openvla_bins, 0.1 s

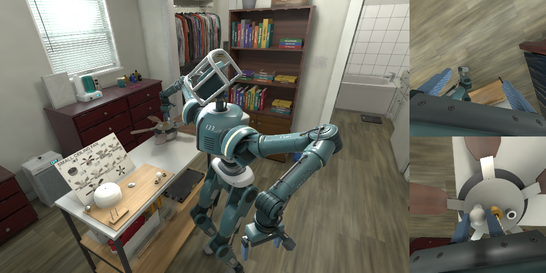R -311 -153 1798, 5 87 49, -25 49 -84, 32. L 185 372 701, 3 87 49, -94 19 -29, 110. Base. Camera 906, -4 -87 -49

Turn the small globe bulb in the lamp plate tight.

127 127 128 127 92 108 110 128 128 128 128 128 128 255 128 128 128
